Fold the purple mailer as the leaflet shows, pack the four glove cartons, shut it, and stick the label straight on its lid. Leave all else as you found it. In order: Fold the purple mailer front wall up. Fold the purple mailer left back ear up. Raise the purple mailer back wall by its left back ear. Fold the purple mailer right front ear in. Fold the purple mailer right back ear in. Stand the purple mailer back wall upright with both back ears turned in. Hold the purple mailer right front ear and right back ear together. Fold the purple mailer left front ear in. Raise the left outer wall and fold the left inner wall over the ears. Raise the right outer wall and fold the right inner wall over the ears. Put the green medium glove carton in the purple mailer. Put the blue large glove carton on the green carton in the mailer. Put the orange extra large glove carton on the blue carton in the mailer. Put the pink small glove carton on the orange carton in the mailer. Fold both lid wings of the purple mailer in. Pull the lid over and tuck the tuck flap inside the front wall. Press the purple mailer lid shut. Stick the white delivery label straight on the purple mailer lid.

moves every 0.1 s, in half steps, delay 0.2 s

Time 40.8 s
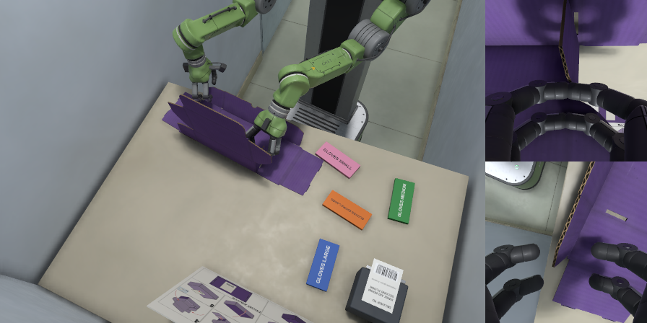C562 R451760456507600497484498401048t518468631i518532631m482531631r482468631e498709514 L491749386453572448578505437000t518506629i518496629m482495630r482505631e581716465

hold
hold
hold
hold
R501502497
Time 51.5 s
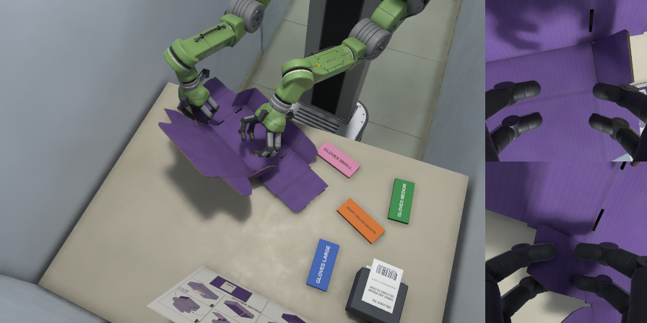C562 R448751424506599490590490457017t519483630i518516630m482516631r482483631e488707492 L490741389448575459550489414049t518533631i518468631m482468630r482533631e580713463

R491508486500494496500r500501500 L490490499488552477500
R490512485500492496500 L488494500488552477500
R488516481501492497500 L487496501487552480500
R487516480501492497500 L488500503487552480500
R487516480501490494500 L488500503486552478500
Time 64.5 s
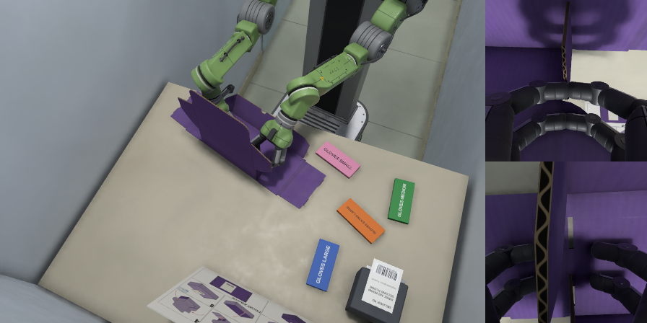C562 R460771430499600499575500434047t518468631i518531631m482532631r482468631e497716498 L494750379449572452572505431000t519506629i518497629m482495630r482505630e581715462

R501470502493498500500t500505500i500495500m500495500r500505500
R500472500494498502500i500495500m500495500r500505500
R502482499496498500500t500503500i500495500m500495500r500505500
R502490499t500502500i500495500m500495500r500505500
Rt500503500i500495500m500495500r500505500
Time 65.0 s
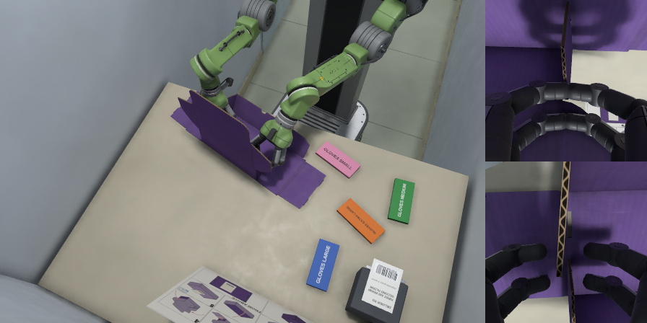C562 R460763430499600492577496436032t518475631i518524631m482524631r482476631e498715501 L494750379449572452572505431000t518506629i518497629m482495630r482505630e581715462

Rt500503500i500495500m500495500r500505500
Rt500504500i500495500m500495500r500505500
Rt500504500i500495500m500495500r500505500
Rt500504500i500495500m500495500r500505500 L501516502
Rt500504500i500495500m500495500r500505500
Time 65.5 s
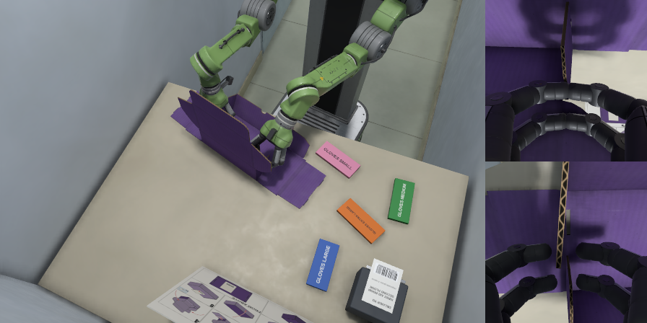C562 R460762430499600491577495436021t518480631i518516631m482517631r482483631e498715501 L494750379449572452572505431000t518506629i518497629m482495630r482505630e581715462

Rt500504500i500495500m500495500r500505500
Rt500504500i500495500m500495500r500505500
Rt500505500i500495500m500495500r500505500
Rt500505500i500495500m500495500r500505500
Rt500505500m500500499r500501500
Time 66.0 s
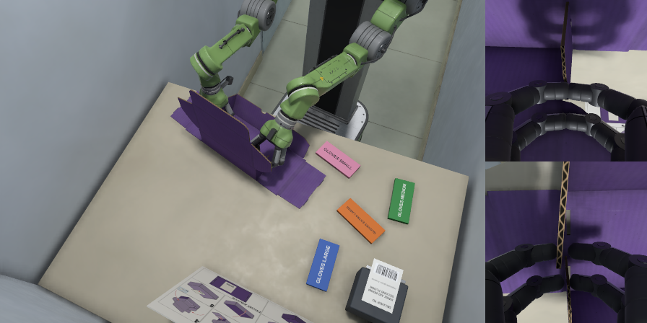C562 R460762430499600491577495436007t518486631i518509631m482510631r482491631e498715501 L494750379449572452572505431000t518506629i518497629m482495630r482505630e581715462

Rt500500499i500499499m500498499r500502499
Rt500502497i500495496m500494496r500506496
Rt500504496i500491494m500490494r500509494
Rt500506496i500490494m500488493r500511493
Rm500489494
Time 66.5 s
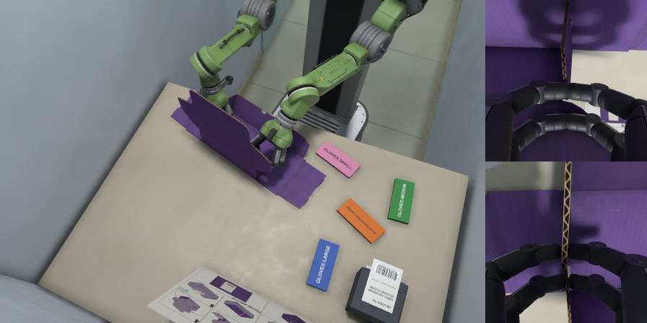C562 R460762430499600491577495436000t518489631i518506631m482508631r482493631e498715501 L494750379449572452572505431000t518506629i518497629m482495630r482505630e581715462

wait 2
R498508497
R497518495502500499500
R497526495502500496500
R495534496
R495540496505500497500
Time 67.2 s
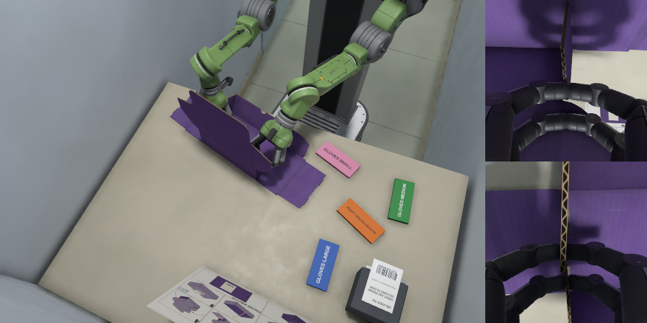C562 R460763429499600491577495436000t518490630i518505630m482507630r482493630e497715500 L494750379449572452572505431000t518506629i518497629m482495630r482505630e581715462

R497540499507500496500
R501540502
R502538503504500495500
R503532505r500510496
hold
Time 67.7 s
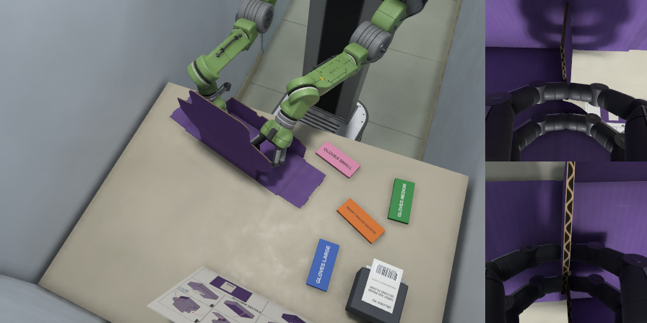C562 R458768427501600493577495437000t518490630i518505629m482508629r482493629e496715498 L494750379449572452572505431000t518506629i518497629m482495630r482505630e581715462

hold
R503520505503500498500t500508496i500489493m500487494r500513494 L502508503t500486491i500522484m500524482r500476482
R500520504t500513492i500482487m500480488r500520488 L503502505t500494495i500511491m500513490r500486489
R499520503503500498500t500515489i500479483m500477484r500523484 L506496506501502497500t500510502i500489500m500491499r500509499
Ri500478483 L506486506502506496500t500523501i500474501m500475500r500525500
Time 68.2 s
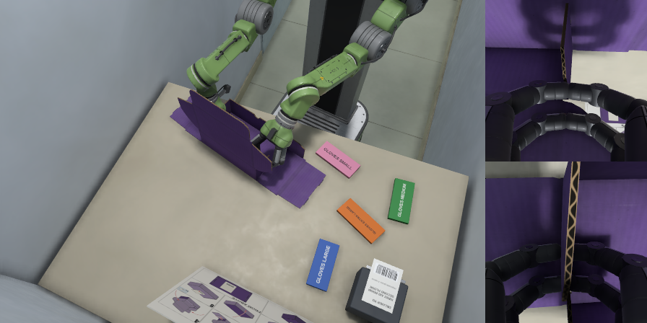C562 R458769427502600494577495437000t518490630i518505629m482507629r482493629e495715497 L495750380449572453572505431000t518506629i518497629m482495630r482505630e581715462

R499518503 L507478507505510492500t500523502i500473502m500474502r500526501
L510480508507514489500t501516501i500480502
L513484509509518485500
L514488508510520482500
L516496506510520479500
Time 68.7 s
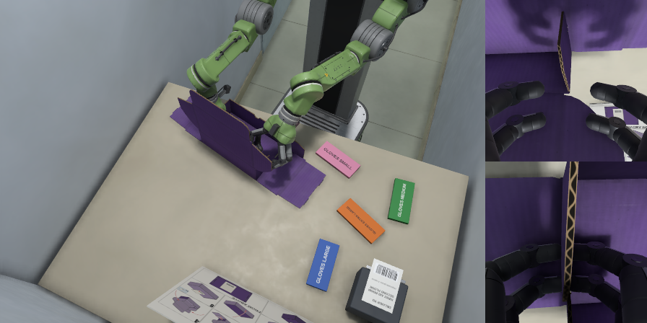C562 R458769427502600494577495437000t518490630i518505629m482508629r482492628e495715497 L497746382451577460566503425045t518531631i518470631m482470631r482530630e581713461

L518506505512522478500m500499500
L518510505512524478500t500499499
L519512504512522478500
L519512504515522479500
L518512505515524479500
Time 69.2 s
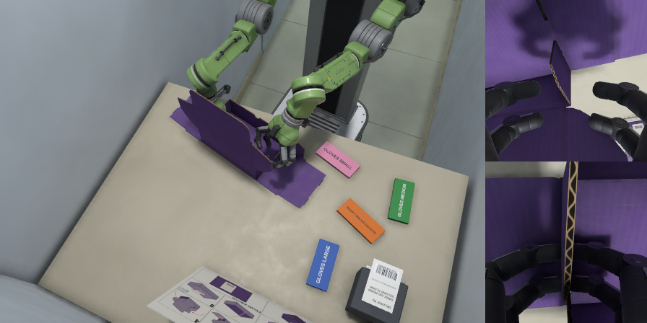C562 R458769427502600494577495437000t518490630i518505629m482508629r482492628e495715497 L503747384460589478550500413048t519532631i518468631m482468631r482532630e578707455

L516510506512524478500
L516510506510522479500
L509506504506514487500
hold
R498518504
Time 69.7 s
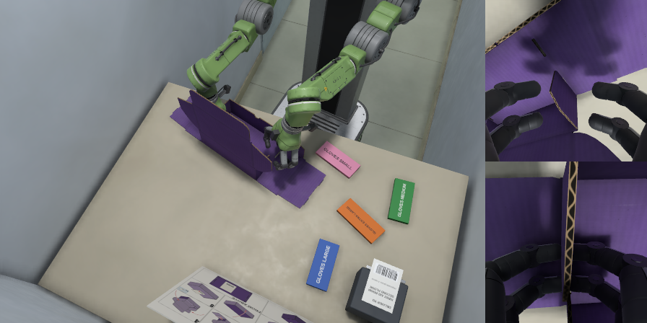C562 R458769427502600494577495437000t518490630i518505629m482508629r482492628e495715497 L508750386475597495531503405048t519532630i518468631m482468631r482532630e573702448

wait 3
L497502499
hold
L497500499
L497500499
hold
hold
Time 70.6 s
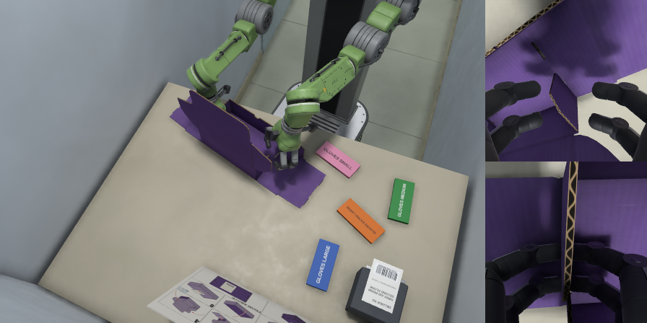C562 R458769427502600494577495437000t518490630i518505629m482508629r482492628e495715497 L508750386476597495530503405048t519532630i518468631m482468631r482532630e572701447

L508490509507470503500
L521480518512440504500
L527478521514430503500
L526480522514432503500e522498527
L524484520515432505500e522506527
Re499502498 L523490518515430505500e518516522
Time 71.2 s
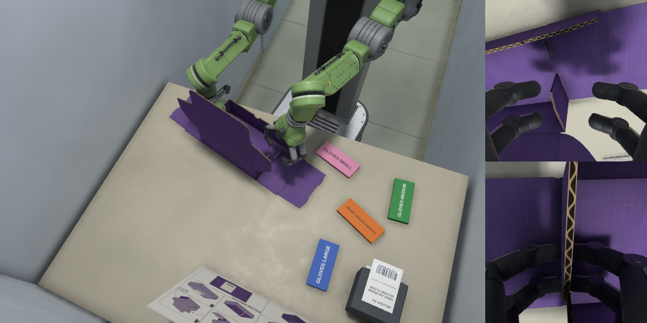C562 R458769427502600494577495437000t518490630i518505629m482508629r482492628e495715497 L512746389475597493561510421048t519532630i518468631m482468631r482532630e576700451

Re499500498 L524494516515430505500e516522518
L523500514514430503500e517514520
Re500500500 L525504510514430503500e515512516
L529510505515432505500e517508515
L529518498513434506500e515508512
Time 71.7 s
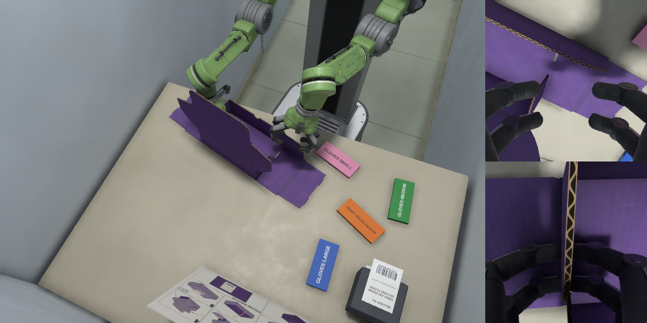C562 R458769427502600494577495437000t518490630i518505629m482508629r482492628e495715497 L519744394477597489595520476048t519532630i518468631m482468631r482532630e581703457

L526524493512440504500
L521536492508452502500
L511544491506464501500
L497550495506478501500
L489550498503490501500
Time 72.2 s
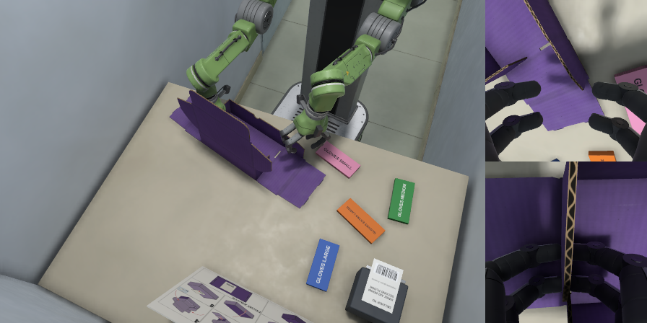C562 R458769427502600494577495437000t518490630i518505629m482508629r482492628e495714497 L527749393479597487591524534048t519532630i518468631m482468631r482532630e585706460

L491532501500496500500
L496510500
hold
hold
L480502480498508501500
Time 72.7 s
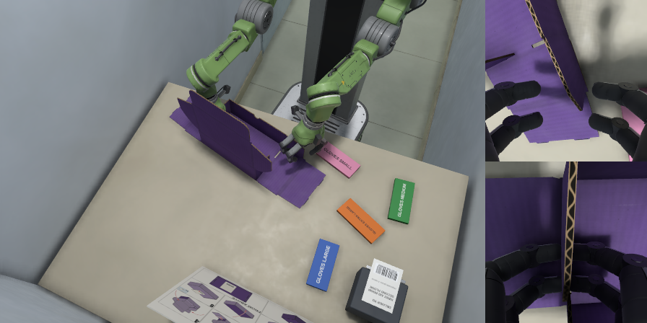C562 R458769427502600494577495437000t518490630i518505629m482508629r482492628e495714497 L526759392480597487586523545048t519532630i518468631m482468631r482532630e585708460

L461504461497516502500
L451504460494524502500
L447502472492530498500
L443500489492542495500
L444498502491552494500t499500501
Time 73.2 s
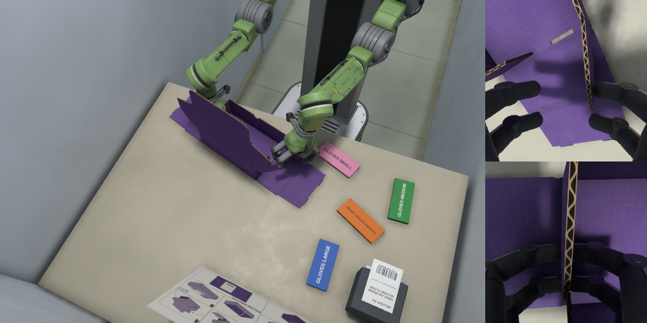C562 R458769427502600494577495437000t518490630i518505629m482508629r482492628e495714497 L518760385478597488592525531048t519532630i518468631m482468631r482532630e580708454

R500518504 L448496514491558496500
L450498522491560496500
L452500528492560495500t500499500
L453502534496558493500
L457504544498554489500
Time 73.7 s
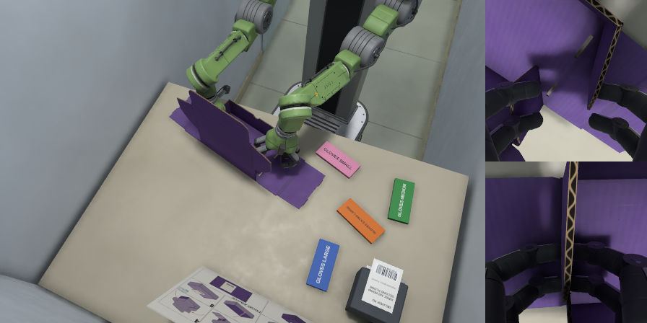C562 R458769427502600494577495437000t518490630i518505629m482507629r482492628e495714497 L504759388477597491596521481049t518533631i518468631m482468631r482532630e571707449

L461504551499548487500t500499499
L467506556502540485500
L475506561505530485500t500499499
L486504561505518490500
L496502557505510492500
